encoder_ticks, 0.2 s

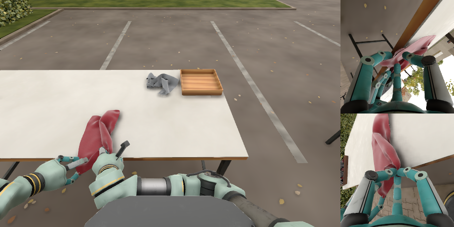R joints 40 -11 -83 100 25 -105 -91, 418 241 848, 71 38 -60, -47 -38 -80, 2, tips 0 -9 144, 7 4 144, -8 6 145. L joints -30 66 2 133 -160 44 90, 395 342 840, 72 -26 -64, 51 83 24, 27, tips 0 21 147, 18 -11 147, -19 -11 147. Torso joints 360. Base. Head 0 45. Camera 105 4 1397, 71 0 -71, 0 -100 0
2500,1927,1104,3190,2337,848,1013,2,0,-9,144,7,4,144,-8,6,145,1706,2793,2075,3562,230,2550,3073,27,0,21,147,18,-11,147,-19,-11,147,360,0,0,2048,2049,2559

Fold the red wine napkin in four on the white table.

2500,1927,1104,3189,2337,849,1013,0,0,0,139,-5,-3,136,6,-3,135,1687,2780,2105,3569,247,2563,3041,27,0,22,147,18,-11,147,-19,-11,147,360,0,0,2048,2050,2559
